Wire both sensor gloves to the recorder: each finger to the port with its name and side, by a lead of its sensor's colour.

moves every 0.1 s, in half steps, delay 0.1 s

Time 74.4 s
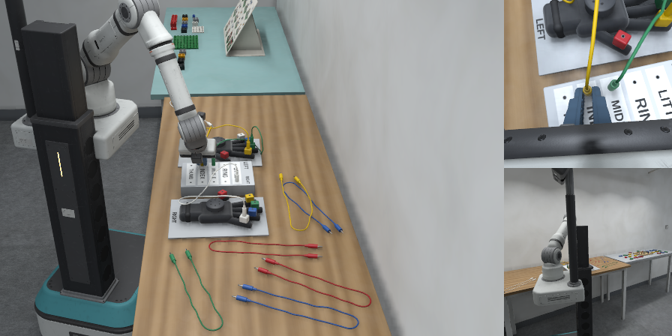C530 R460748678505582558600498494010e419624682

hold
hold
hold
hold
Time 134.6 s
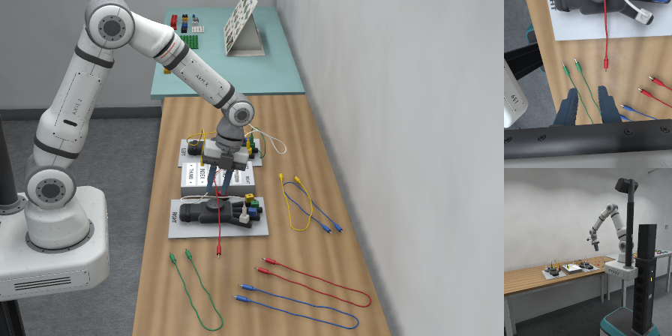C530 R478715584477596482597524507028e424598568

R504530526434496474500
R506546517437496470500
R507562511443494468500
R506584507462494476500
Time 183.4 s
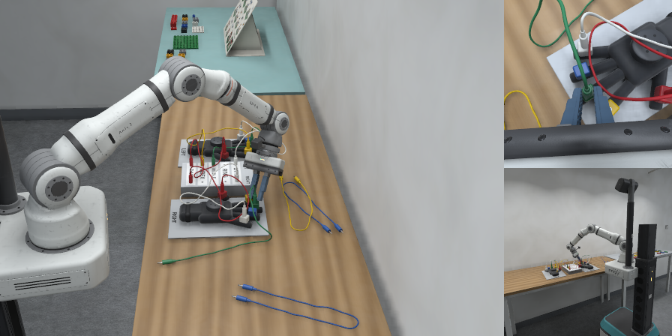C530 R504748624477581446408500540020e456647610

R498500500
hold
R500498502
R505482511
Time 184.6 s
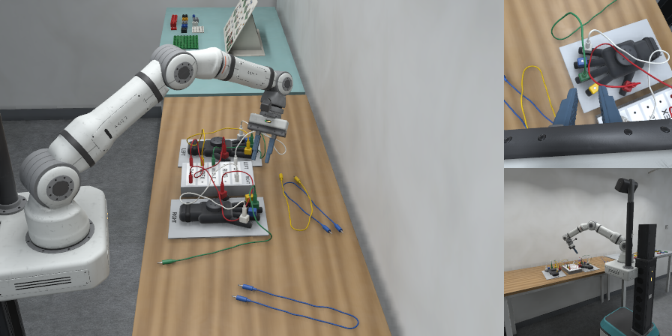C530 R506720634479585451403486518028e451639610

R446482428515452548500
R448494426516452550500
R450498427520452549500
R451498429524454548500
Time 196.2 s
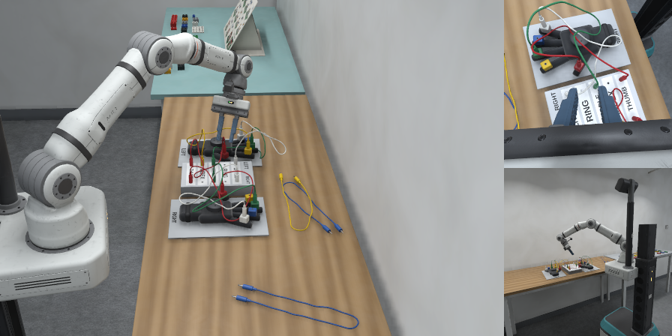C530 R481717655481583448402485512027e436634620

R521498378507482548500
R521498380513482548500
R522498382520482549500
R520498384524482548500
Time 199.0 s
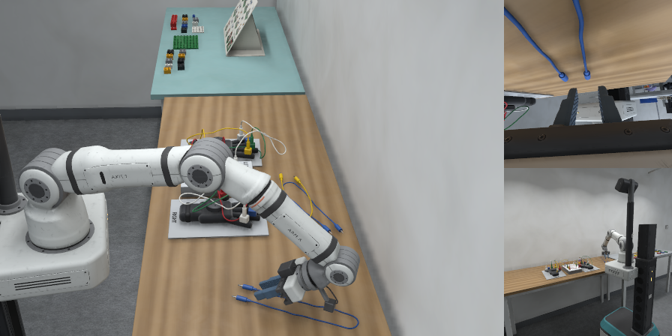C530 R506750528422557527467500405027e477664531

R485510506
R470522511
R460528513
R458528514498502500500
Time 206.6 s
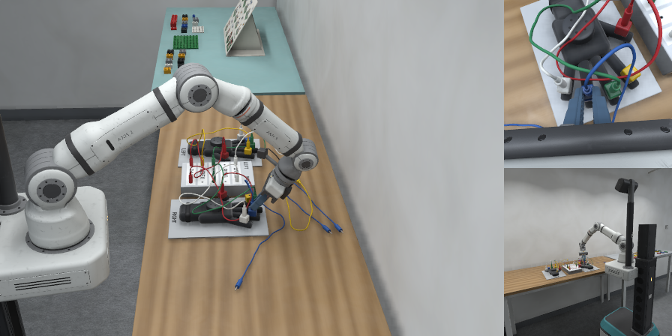C530 R502747614443581512522501597011e466642584

hold
R500500500500500500500
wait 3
R500500500500500500517
R500498500500500498500
hold
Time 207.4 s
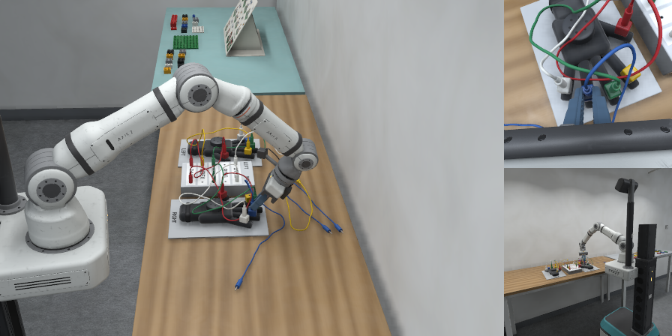C530 R502747614443581512522501597015e466642584

R498498500
hold
hold
R502496500
R514480497
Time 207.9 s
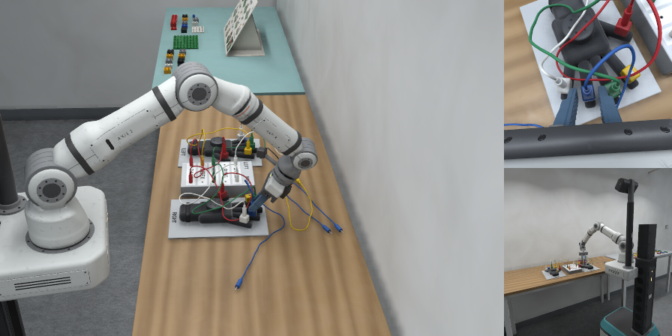C530 R502747614444582512522501597028e466641584

R527460494
R541438492
R553422490498502499500
R559412482490508494500
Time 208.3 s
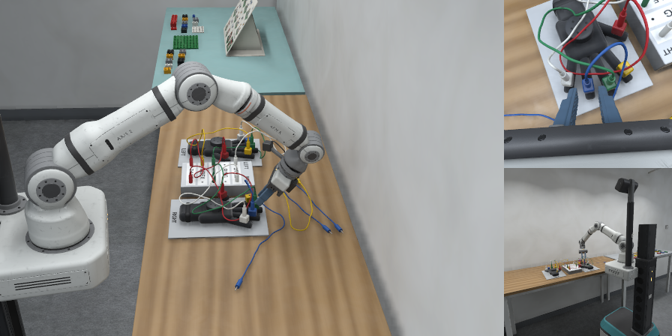C530 R508739613444582512523501597028e466640582

R557414470481516490500
R541426455466530485500
R522442445455540482500
R502460438449544483500
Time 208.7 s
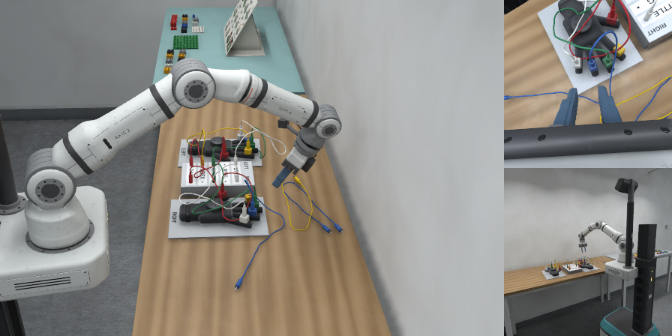C530 R519722607451587506535513593028e465636579

R488478431446546488500
R478492431446546488500
R472500433445546486500
R466504436443544485500
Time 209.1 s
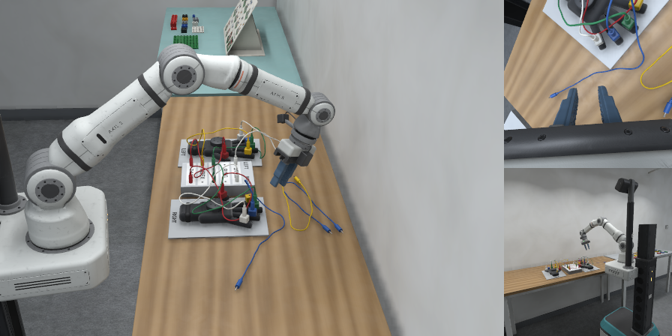C530 R517716592459590486565540565028e458627577

R465506436442542481500
R465510438443540476500
R465512436445540474500
R466516434446538472500
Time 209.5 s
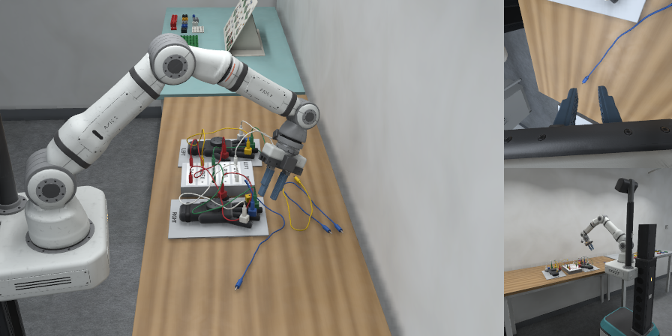C530 R510717579463585461586547521028e454622578

R464524434445534468500
R465538436445530466500
R467552440447526465500
R474576449451518466500
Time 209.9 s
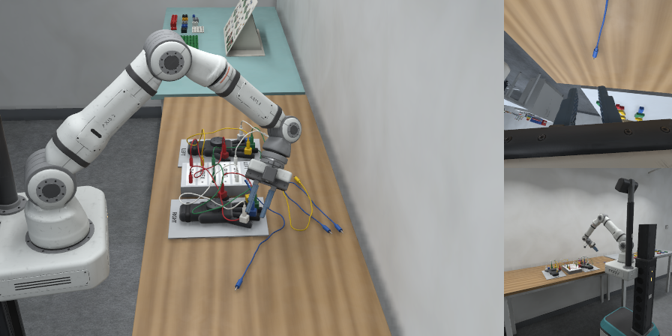C530 R502723565469572438595526482028e453621579

R480590459459512473500
R487592478476506483500
R496582493
R498560499
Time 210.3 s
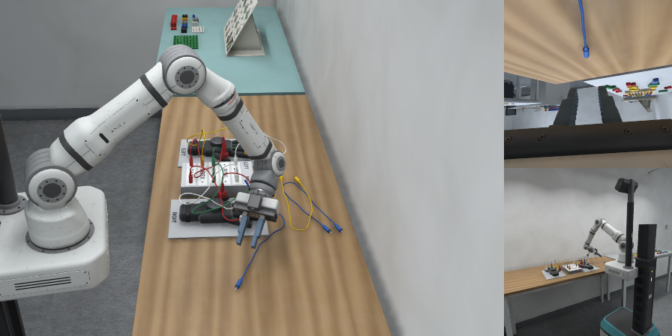C530 R498740556475557422595500469028e460632584

R500540500
R500520500
hold
hold
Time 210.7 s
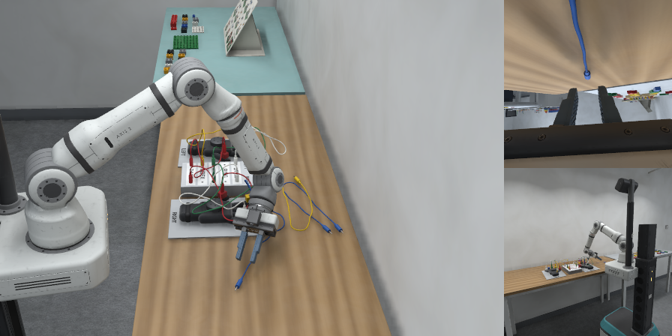C530 R498750556475556421595499469028e464639585

hold
R494508485500502500500
R490520467
R486526456
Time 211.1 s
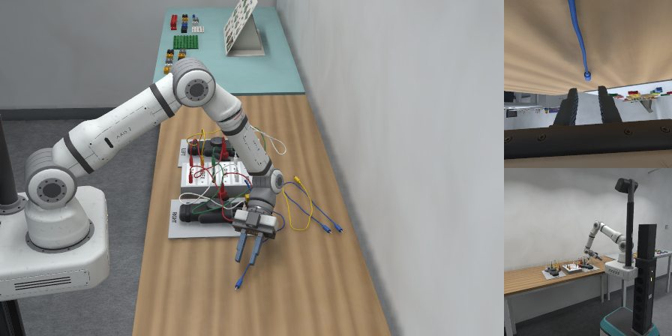C530 R497751554474557422595499469028e465639585

R486526456
R488524468
R495524481
R498518490
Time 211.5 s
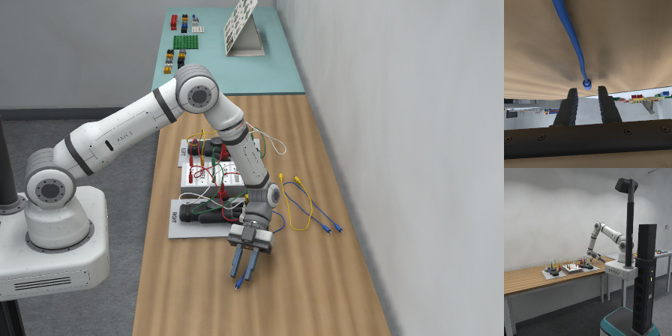C530 R494757546474557422595499468028e467641580

R499510496500500500472
hold
hold
hold
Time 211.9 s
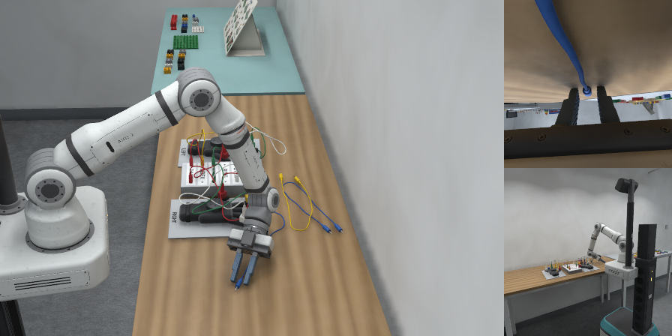C530 R494759545474557422595500468020e468643580

hold
hold
hold
hold
R500476500
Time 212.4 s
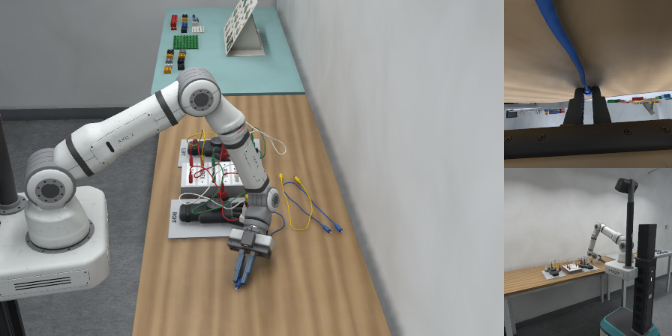C530 R494759545474557422595500468010e468643580

R500450500
R498422500
R499400502
R498384511500506492500
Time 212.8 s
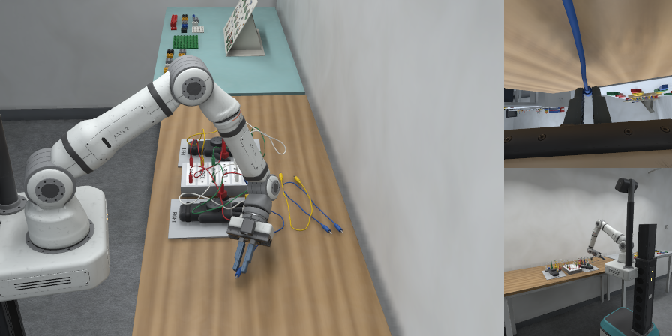C530 R494747546474557422595499469010e464635579

R497380521499512480500
R496392542497518462500
R493412565494526448500
R491438584495532442500
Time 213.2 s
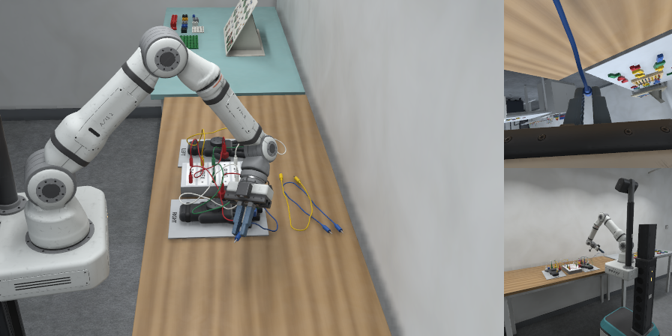C530 R493723552479561423589479459010e450618577

R489458593496536439500
R488474597496538439500
R488484597496540441500
R487492595498544441500
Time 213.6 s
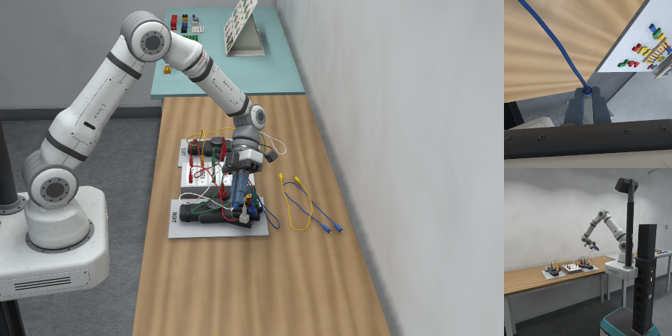C530 R491714573488565425558443441010e440611584

R487494593500546440500
R489492591503546442500
R488492589505548443500
R488494589505550443500
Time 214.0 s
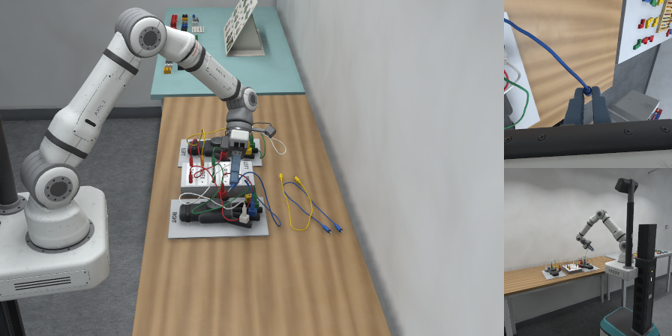C530 R489713593493569428506428430010e436612593

R488494587506552445500
R488494589508552445500
R488492589508554447500
R486492590510554448500
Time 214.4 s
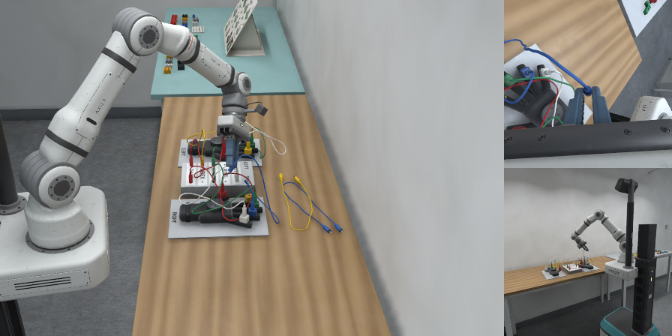C530 R487711612497574433452440436010e432614600

R487494591511554450500
R487496595511556452500
R486500600512556454500
R487518602510556456500
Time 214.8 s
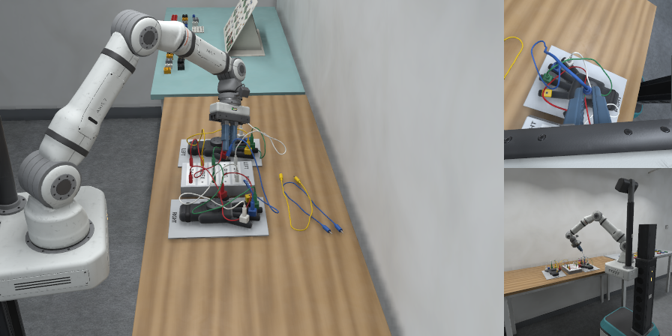C530 R484710633499580440413470461010e430617607

R484540598509554461500
R486572581503552469500
R489598558498546476500
R495604530499528486500
